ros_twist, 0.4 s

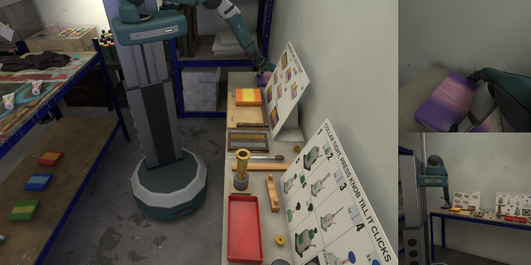R 107 690 29, -30 18 -94, 53 85 -1, 96, tips 16 -28 114, 21 114 119, 4 113 121. Base. Camera 1214 -152 735, -73 25 -64, 37 93 -6

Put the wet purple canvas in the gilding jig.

twist: {linear: {x: -0.003, y: -0.014, z: -0.001}, angular: {x: -0.02, y: -0.04, z: 0.07}}
gripper: {position: 0.096}
thumb: {thumb_x: -0.002, thumb_y: -0.004, thumb_z: -0.003}
index: {index_x: 0.000, index_y: -0.005, index_z: 0.003}
middle: {middle_x: 0.000, middle_y: -0.006, middle_z: 0.002}
cmd_vel: {linear: {x: 0.000, y: 0.000}, angular: {z: 0.000}}
